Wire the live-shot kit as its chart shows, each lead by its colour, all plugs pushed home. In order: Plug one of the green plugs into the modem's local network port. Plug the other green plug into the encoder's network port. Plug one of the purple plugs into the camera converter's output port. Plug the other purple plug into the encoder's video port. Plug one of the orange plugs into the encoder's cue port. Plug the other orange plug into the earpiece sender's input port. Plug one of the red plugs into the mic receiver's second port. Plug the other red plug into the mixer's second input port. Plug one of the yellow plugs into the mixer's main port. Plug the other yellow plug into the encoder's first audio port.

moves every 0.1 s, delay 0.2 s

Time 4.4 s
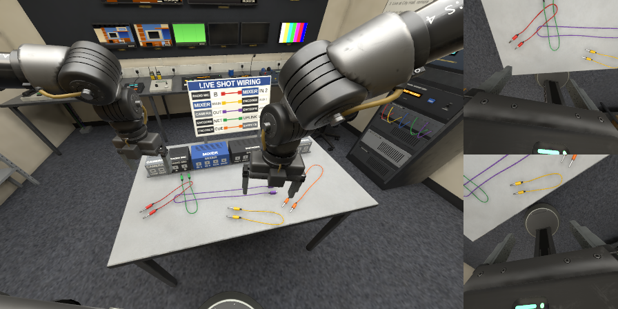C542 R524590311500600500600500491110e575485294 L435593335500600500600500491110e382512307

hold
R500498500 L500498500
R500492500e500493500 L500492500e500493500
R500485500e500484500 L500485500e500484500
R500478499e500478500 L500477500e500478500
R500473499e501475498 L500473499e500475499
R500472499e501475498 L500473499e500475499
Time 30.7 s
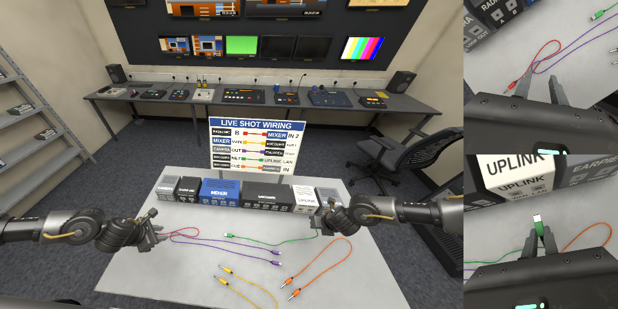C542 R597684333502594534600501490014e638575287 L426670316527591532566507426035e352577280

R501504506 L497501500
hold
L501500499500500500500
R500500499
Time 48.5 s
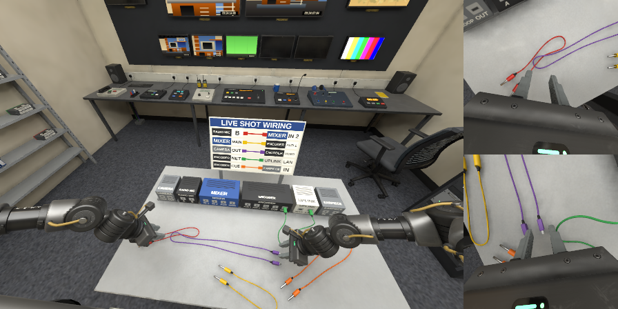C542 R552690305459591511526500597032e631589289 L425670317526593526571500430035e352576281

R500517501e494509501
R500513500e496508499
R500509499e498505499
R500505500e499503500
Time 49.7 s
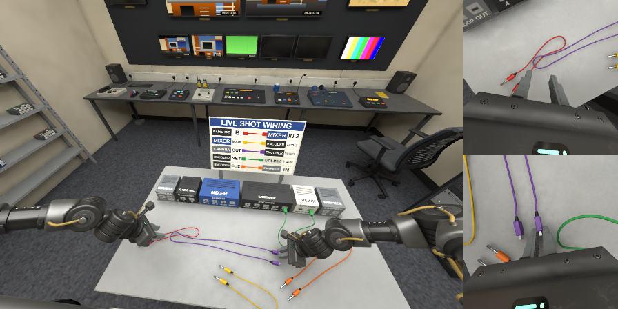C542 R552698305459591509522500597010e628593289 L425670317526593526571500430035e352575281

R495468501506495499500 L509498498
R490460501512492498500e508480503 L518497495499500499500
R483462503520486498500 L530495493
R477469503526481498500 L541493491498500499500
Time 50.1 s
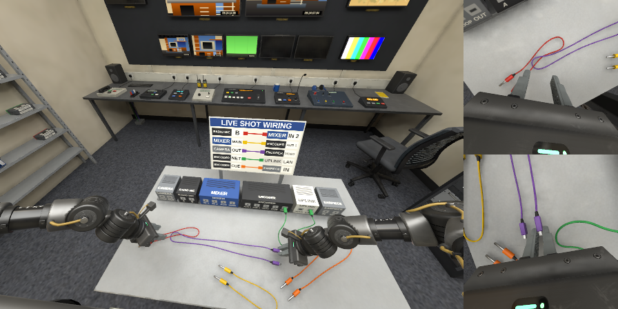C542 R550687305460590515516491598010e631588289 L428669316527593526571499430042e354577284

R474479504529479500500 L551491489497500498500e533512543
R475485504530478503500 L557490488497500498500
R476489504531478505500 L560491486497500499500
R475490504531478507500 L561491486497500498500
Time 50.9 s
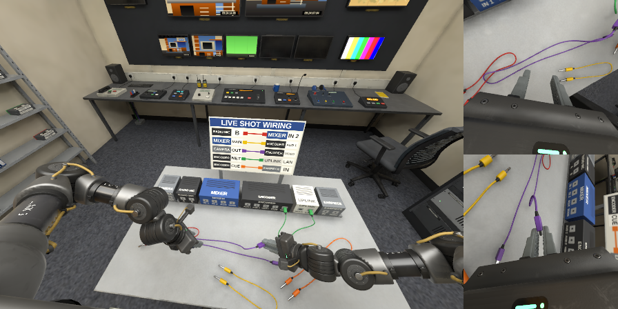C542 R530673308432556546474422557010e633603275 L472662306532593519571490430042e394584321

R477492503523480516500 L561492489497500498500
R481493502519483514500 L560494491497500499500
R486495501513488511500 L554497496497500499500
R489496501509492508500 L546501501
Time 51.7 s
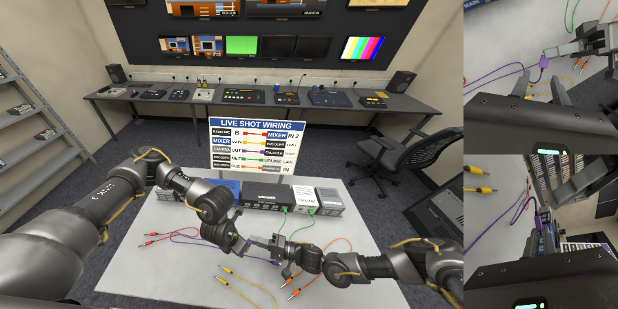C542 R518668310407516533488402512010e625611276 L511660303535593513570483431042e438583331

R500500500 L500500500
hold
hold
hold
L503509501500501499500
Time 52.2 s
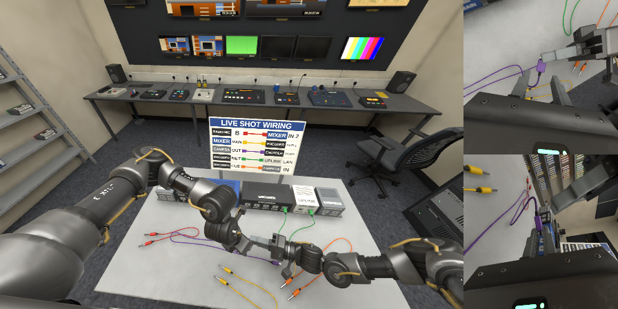C542 R518669310407516533488402512010e625611276 L512661304535593513570483431042e439583331

L506517503500501498500
L507520503
L507517503
L505512501
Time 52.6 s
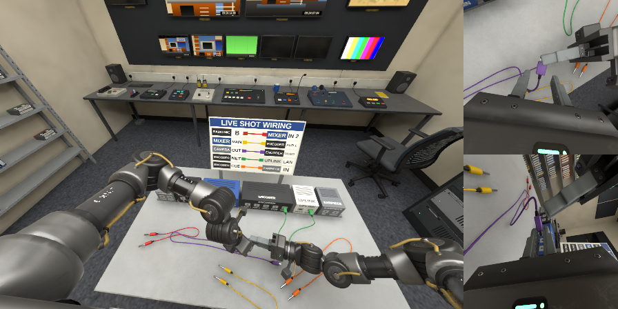C542 R518669310407516533488402513010e625611276 L514666305537592513569482430042e437589329

L503507501
hold
L500501500500500500460
L500500500500500500460
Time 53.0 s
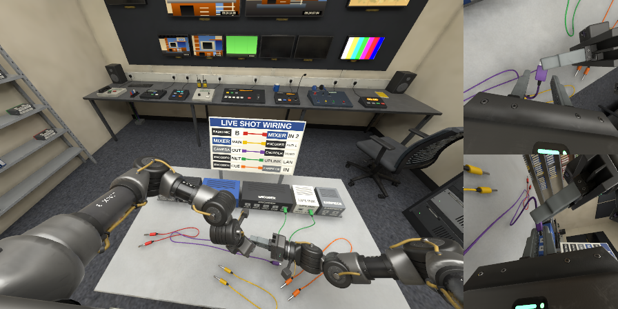C542 R518669310407516533488402513010e625611276 L515670305537592513569482430042e437592328

L500500500500500500462
hold
hold
hold
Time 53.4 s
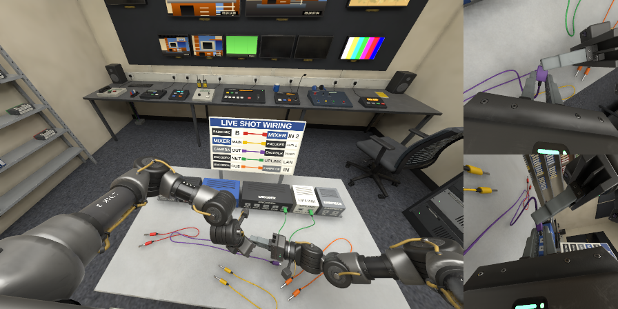C542 R518669310407516533488402513010e625611276 L515670305537592513569482430019e437592328

R499500500500500500522
hold
hold
hold
R502499499
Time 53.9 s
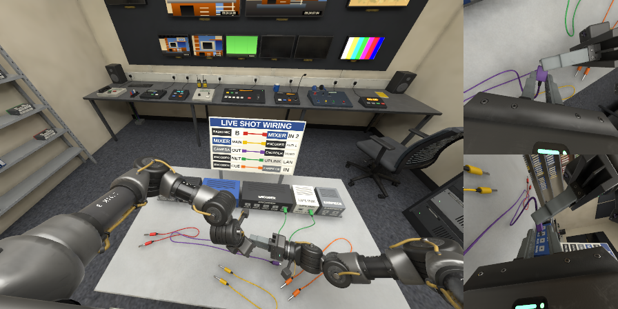C542 R518669310407516533488402513032e625611276 L515670305537592513569482430019e437592328

R509498497
R519497494500502499500
R531496490498505498500e522486486
R542496487494509496503 L499499500
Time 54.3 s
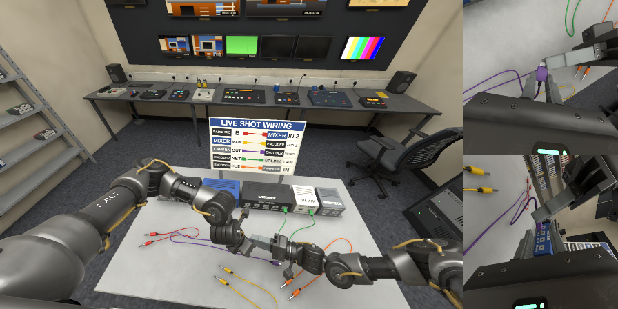C542 R523668308408517535487402513032e628609274 L515670305537592513569482430019e437592328

R550496488489517492500 L492497500500499500500
R552497490484524489500 L482495501500497500500
R545499493481528489500 L468496505501495501500e475492503
R538501496479530490500 L456498511501492502500e465492501
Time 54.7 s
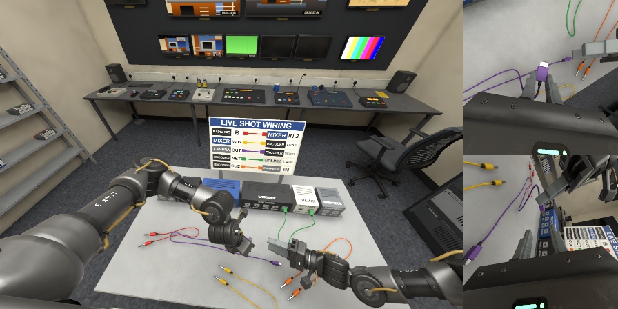C542 R540666304419531550482406530035e641600263 L512669305537592514570482431019e434591328

R532503499478531492500 L447502518501490502500e452493498
R531503500477531494500 L442505523501489502500e443494493
R530503500476530496500 L440506525502489503500
R531503500476530499500e504487507 L440505525502488503500
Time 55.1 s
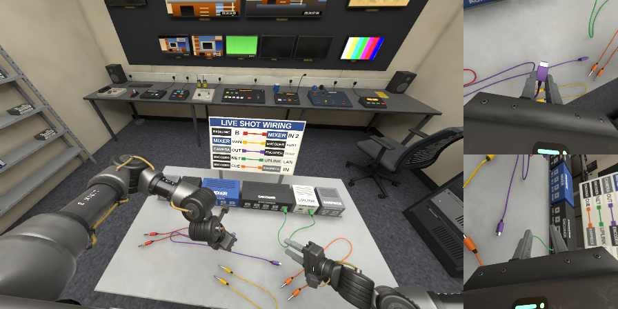C542 R555667303449558564492423563035e646597255 L492669312532593519579485441019e416588327

R530503500477529501500e505480514 L442506523501489503500
R529503500478528503500e505472520 L444506523501489503500
R526503500479526505500 L447506522501489502500
R526503501480526507500e505464522 L449506522502490502500
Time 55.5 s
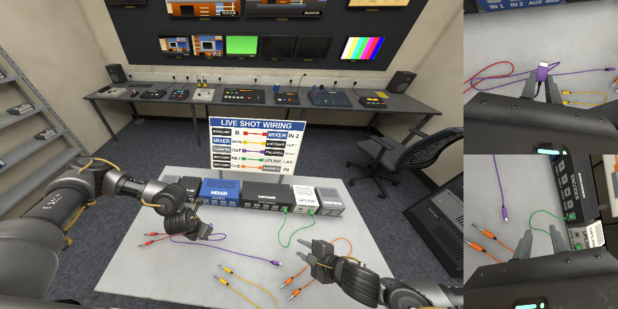C542 R569668303475579556526450583035e648589259 L466672323524594526589490455019e393585320

R529503501481526509500e503467516 L447506522501490503500
R531503500480528511500e505468511 L444506523501489503500
R531503499480528512500 L442506524501488503500
R529503499482525512500 L440507525501488503500e469489475
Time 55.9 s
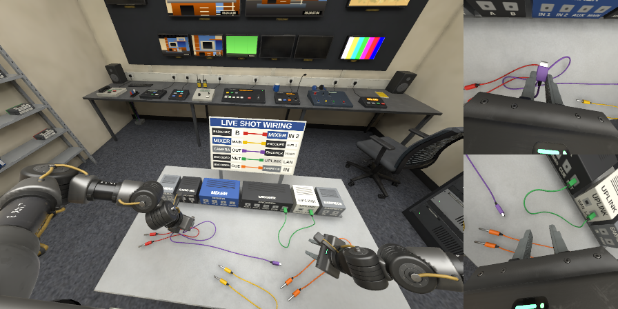C542 R579669303481588544557473578035e651576265 L447674330517594530594493467019e377582310

R523503499486520511500 L441509528501488503500e476489480
R516502500491515509500 L445513532501489503500
R510501500495509505500 L453518534501491503500
R505500501498504502500 L466521534500493502500
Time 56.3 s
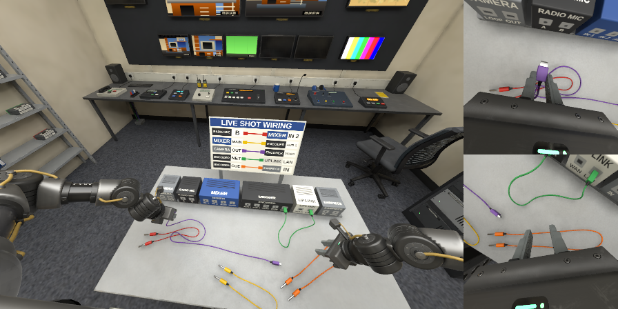C542 R588670303479592532580498560035e653570262 L423678342508594533598497483019e367578301

R501500501 L480520531500495501500
L491516524
L497511515
R500500499 L500505507501500501500
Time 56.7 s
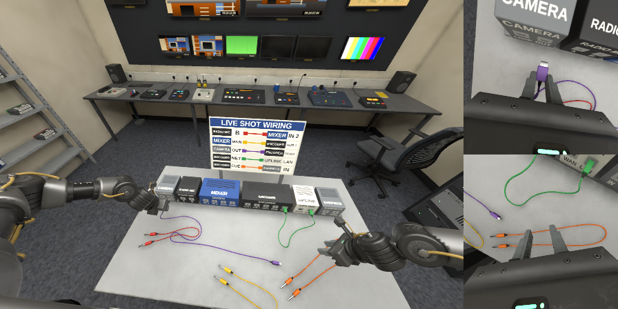C542 R589670303478593531582500557035e653569261 L413686354504594533600499490019e369582302

hold
hold
hold
L500500505
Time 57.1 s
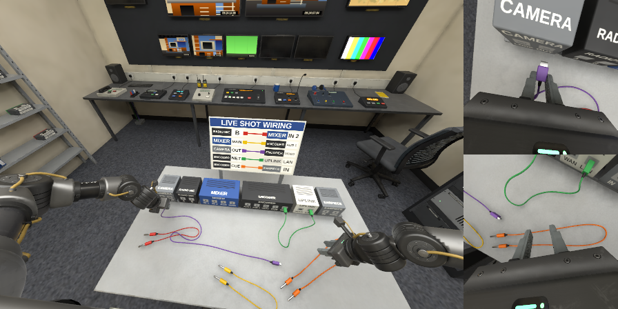C542 R589670303478593531582500557035e653569261 L413687356503594534600500490019e370583303

L500499510
L501499511
L501500509501500500500
L500500508e504498505
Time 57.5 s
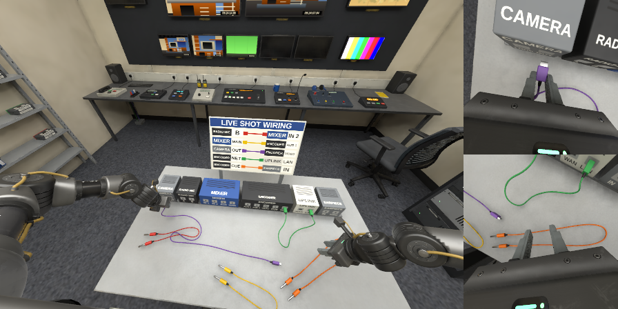C542 R589670303478593531582500557035e653569261 L413687359504594534600500490019e371583304

L500500507
L501499508
L501500508
L502499511
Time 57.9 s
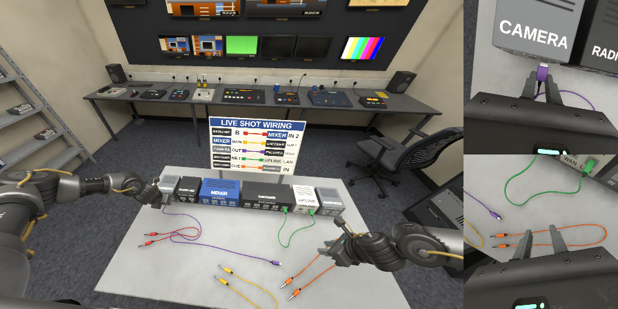C542 R589670303478593531582500557035e653569261 L413687362503594534600500490019e373582306

L502499512
L502499512
hold
hold
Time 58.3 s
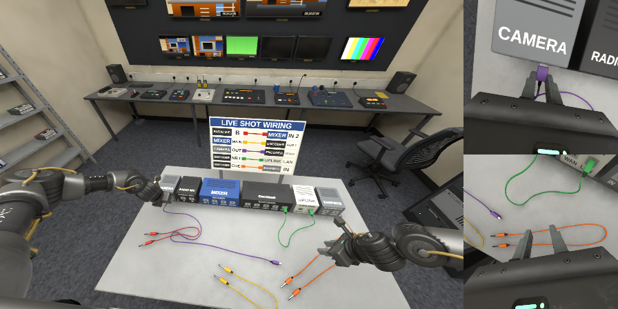C542 R589670303478592531582500557035e653569262 L414687364503594533599500490019e375583309

hold
L501499506
L501499505
L501499502
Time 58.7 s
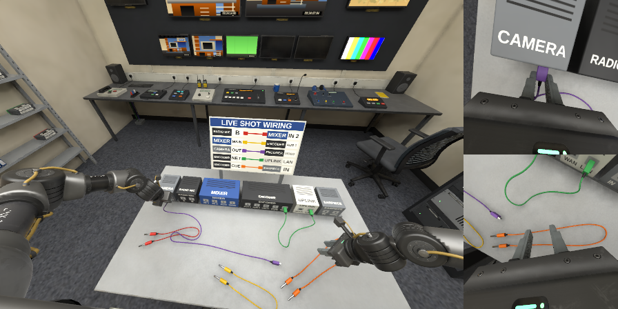C542 R589670303478593531582500557035e653569262 L414687364503594533600500490019e375583309

L501499500
L501499499
L501499498
hold
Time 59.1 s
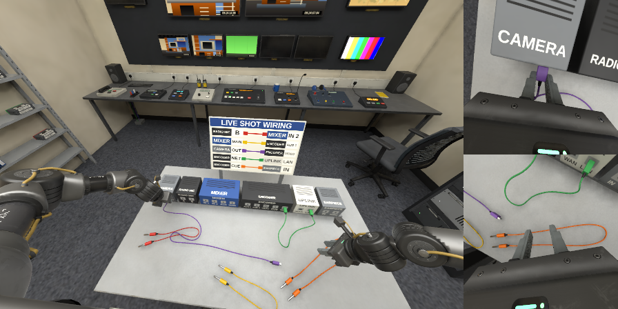C542 R589670303478593531582500557035e653569261 L414687363503594534600500490019e374583307

hold
L501499498500500499513
hold
hold
hold
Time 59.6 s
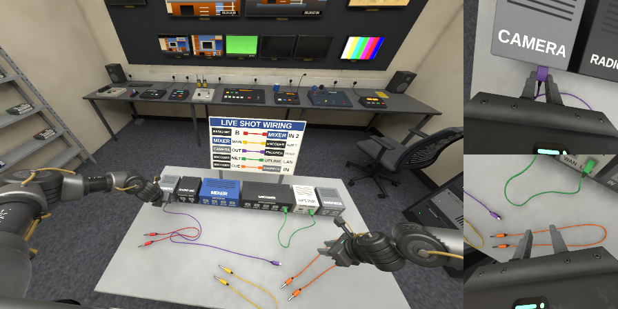C542 R589670303478593531582500557035e653569261 L414687363504594535600500491021e374583307

L499496497
L499489493500501500500
L500480484500503500500
L502473474500506500500
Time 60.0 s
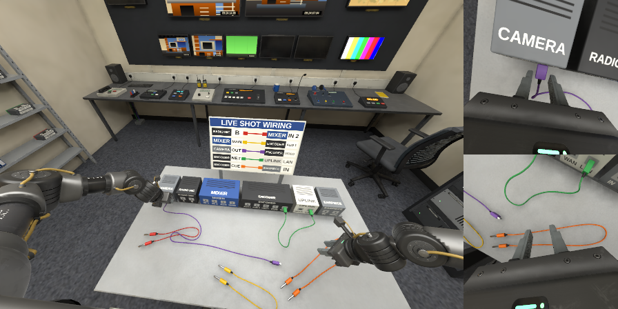C542 R589670303478593531582500557035e653569261 L413685362504594535600499490032e372581306

L505470462500511500503e476480481
L508472451501518500500e473480475
L512479444501524499500
L516488439501528499500
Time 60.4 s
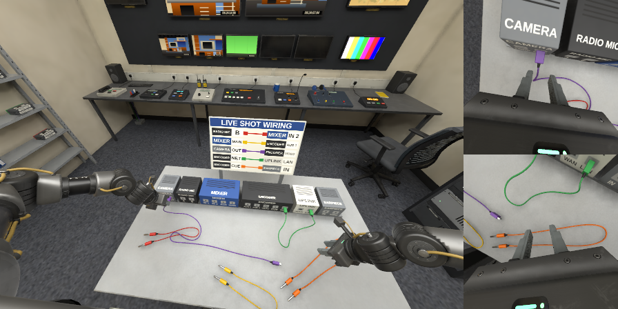C542 R589670303478593531582500557035e653569261 L415675350508594534598500479035e363574298

L517494442501529499500
L516497448500527499500
L513498459500522499500
L509499471500515499500
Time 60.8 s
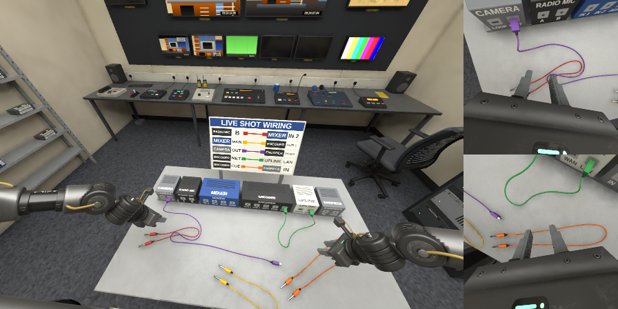C542 R589670303478593531582500557035e653569262 L421670328521593531583500445035e355573287

L505500483500509499500
hold
L501500498
hold
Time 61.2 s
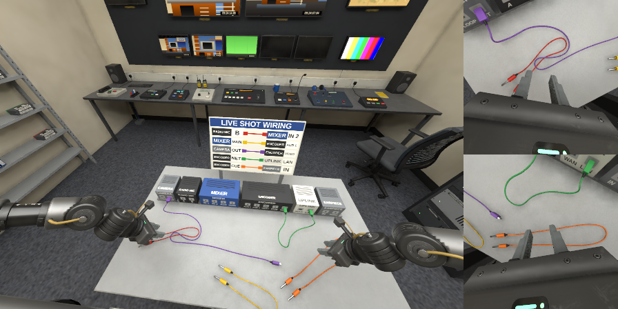C542 R589670303478593531582500557035e653569261 L424670317527593526571499429035e352573283

hold
B500500497
B500500487
B500500472
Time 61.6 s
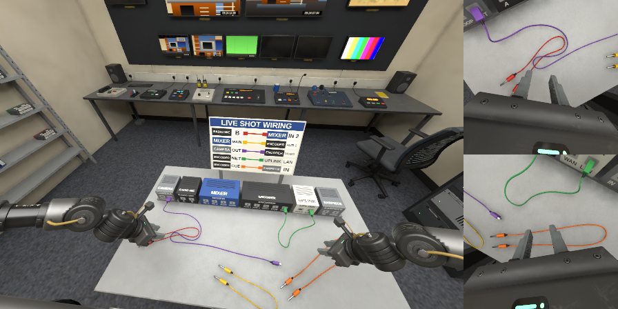C542 R589670303478593531582500557035e653569261 L425670317528593526571499429035e353573283

R501500499 L501500501 B500500457
B500500446
R502501499 B500500438
B500500432
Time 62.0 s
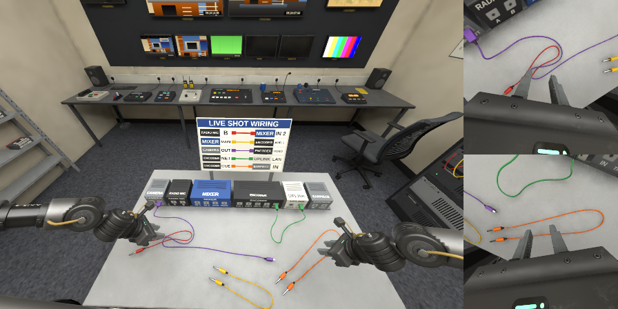C542 R589670302478593531582500557035e652569265 L425670317528593526571499429035e351573279

L500500500 B500500428
R500499499 B500500428
B500500432
B500500438
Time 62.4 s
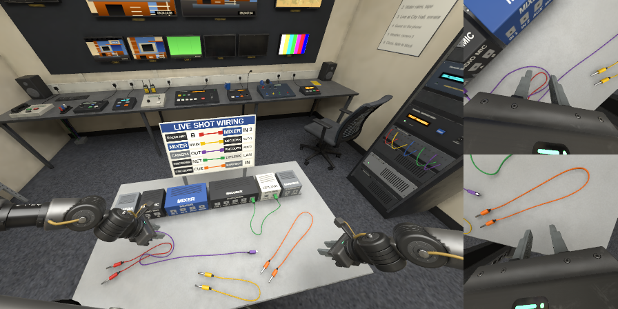C542 R589670302478593531582500557035e652569265 L425670317528593526571499429035e351573279

B500500446
B500500457
R499500501 L499500499 B500500471
R498500501 B500500487
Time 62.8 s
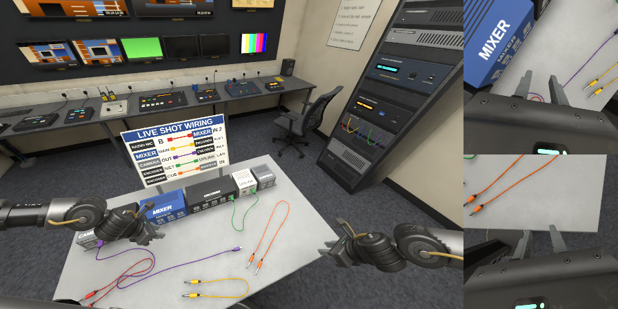C542 R589670302478593531582500557035e653569261 L425670317527593526571499429035e352573283

L498500499
hold
hold
hold
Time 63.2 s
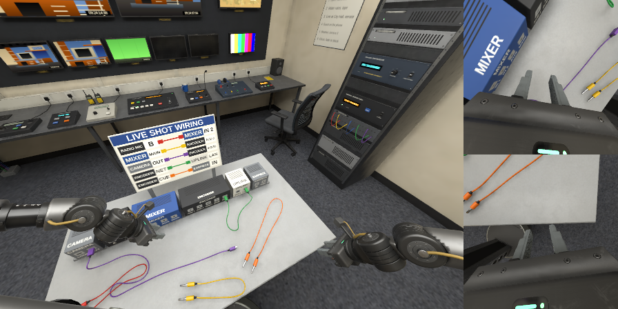C542 R589670303478593531582500557035e653569261 L425670317527593526571499429035e353573283

hold
R492501501500496500496
R481502502500492500500
R467503503500486500500
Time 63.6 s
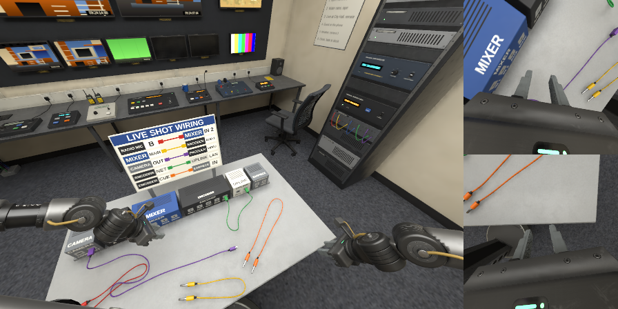C542 R588670303477593531581500559035e653570262 L424670317527593526571499429035e352573283

R457503504501482501500
R447504505501477501500e473512545
R441505505501475501500e467512551
R438505506500474501500e459512554
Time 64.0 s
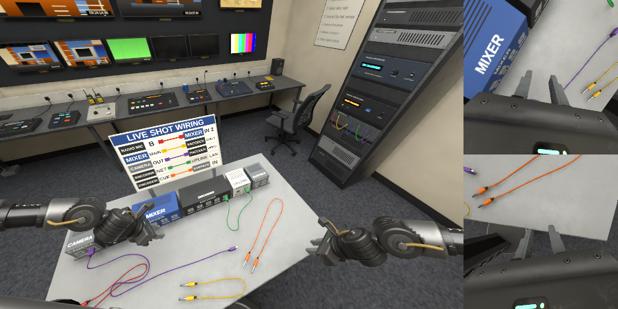C542 R572672304470592525564500577031e646574275 L424670317527593526571499429035e353573283

R437506506500473501500e455512552
R437505506500473501500e449510550
R438505506501473501500e447507546
R438504507501473501500e443506542
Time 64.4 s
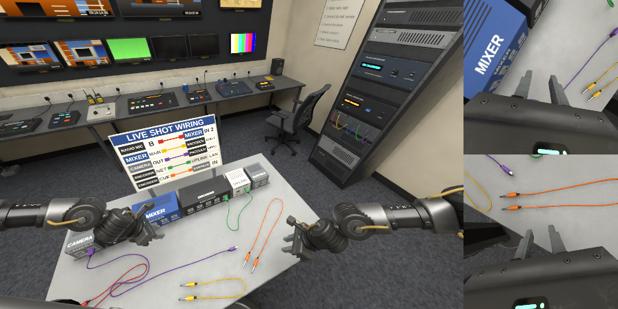C542 R543674307461591511527500596031e628578296 L425670317527593526571499429035e353573283

R439505506500473501500e440506537
R438508506500474501500e437506533
R441512506500475501500
R449518505500478501500
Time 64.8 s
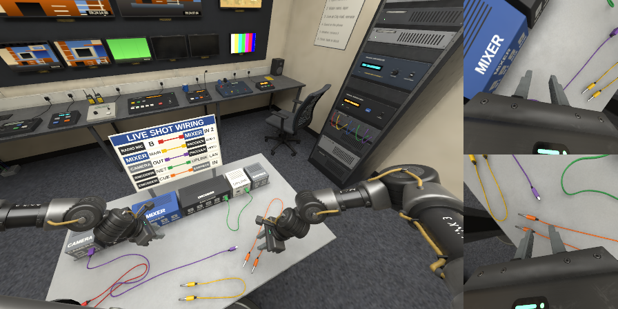C542 R521677309459591498494500600031e604581312 L424670317527593526571499429035e353573283

R462522503500483501500
R478522501500490500500
R490518500500496500500
R498511500
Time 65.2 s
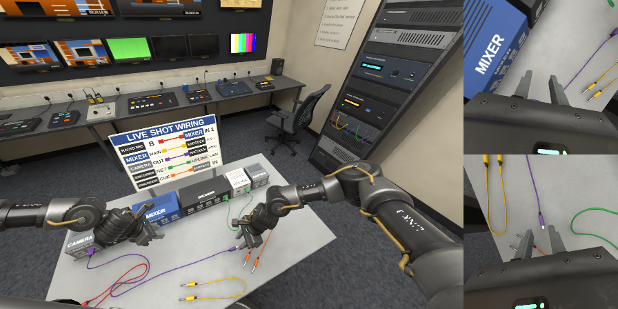C542 R505685310460591487470500595031e585587317 L425670317528593526571499429035e353573283

hold
R501500501501500500500
hold
R500500500
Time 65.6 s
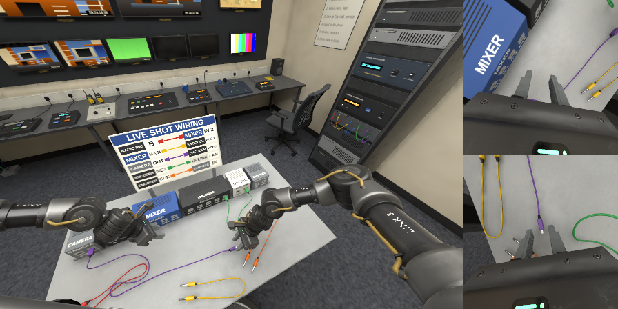C542 R504688311460591487469500595031e583589316 L424670317528593526571499429035e353573283

R500503499
R500509500500499500500
R500515500
R500519500
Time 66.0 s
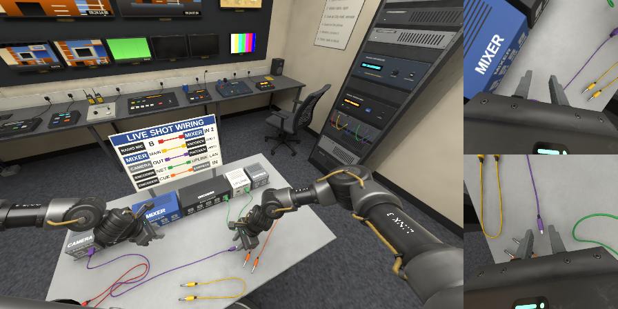C542 R504689311460591487469500595031e583590316 L425670317528593526571499429035e353573283

R500518500
R500515500e494507498
R500511500e495505499
R500506500500499500500
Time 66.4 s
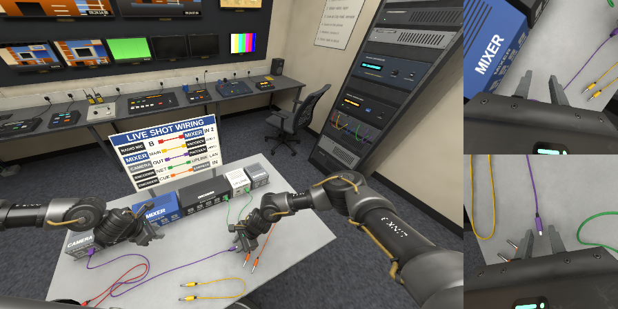C542 R504696311460591487468500595031e581594314 L425670317528593526571499429035e353573283

R500503500
hold
R500500500500500500469
R501500500
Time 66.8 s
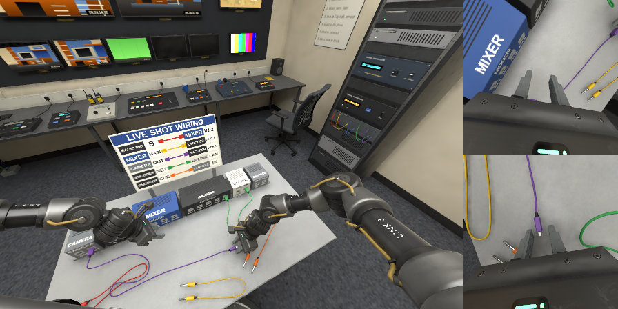C542 R504698311460591486467500595031e580595314 L425670317528593526571499429035e353573283

hold
hold
hold
hold
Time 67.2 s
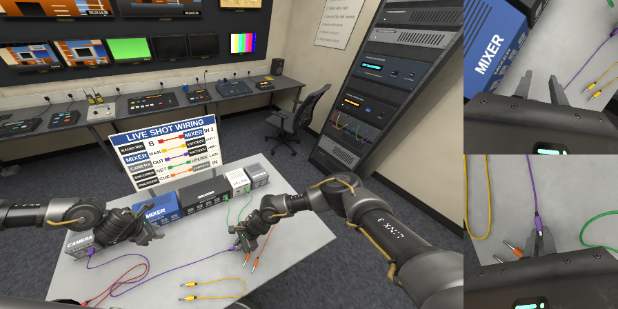C542 R504698311460591486467500595010e580595314 L425670317528593526571499429035e353573283

R500495500 L505499499500500500507
R501486500501500501500 L514498497500501500500
R505474500504500502500 L526497495499502499500
R511464499508499503500 L539496494498503499500
R521461498516497506500 L550494492498503499500
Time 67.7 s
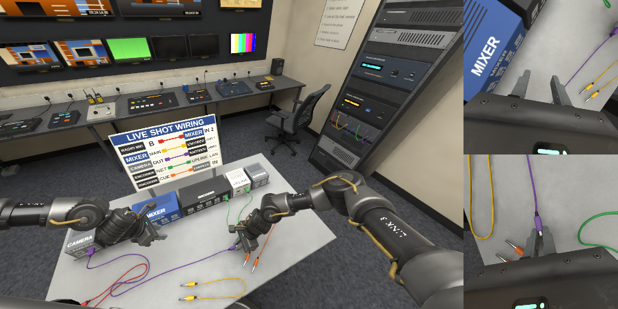C542 R505693311459591489468497595010e583592315 L430669316529592525570498428042e355574286

R532463497525496510500e563486483 L559492490498504499500e544512550
R540471495531495513500 L563492489498504499500
R543480494533495514500 L564492489497504499500
R543487495533496515500 L564493489497504499500
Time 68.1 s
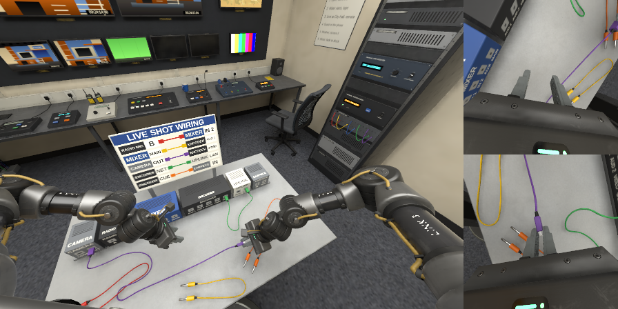C542 R516678310449585513465465587010e607586309 L452667312531593521566495425042e371579305

R544489496533496515500e570535412 L564492489498505499500
R545489497534496515500e556528413 L563493489498505499500
R546489497535496516500e540519425 L563492489497504499500e582494535
R544490498534496516500e524513445 L563492489497504499500
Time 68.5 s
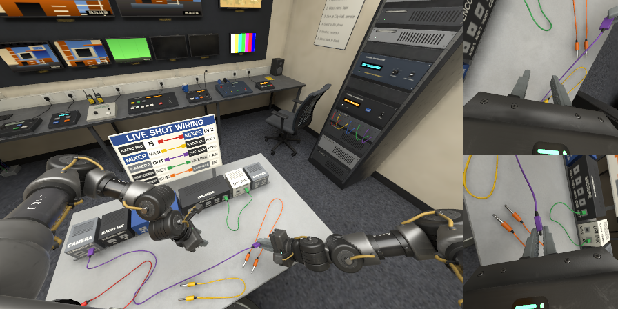C542 R532673308432560541471426560010e634598278 L477664308534593516561491421042e399582324

R539491497530497515500e512512461 L564493490497505499500
R531493496524497512500 L564493489497505499500
R521495496517497509500 L563493489497504499500
R513497498511498506500 L563493490498504499500
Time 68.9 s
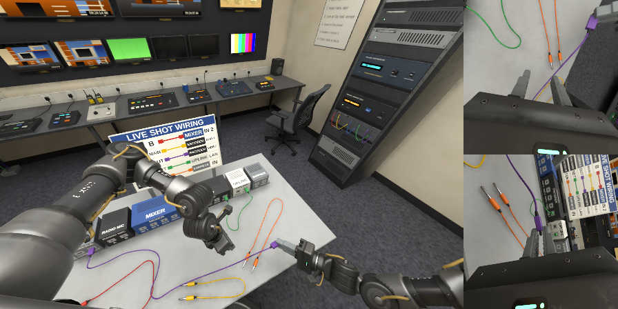C542 R548669307421525555487404524010e641602261 L504661304536593510556487418042e429580332

L564494492498504499500e560497495
R501500499 L561497494498504499500e554497492
L555500498498503499500
L544503501499502499500
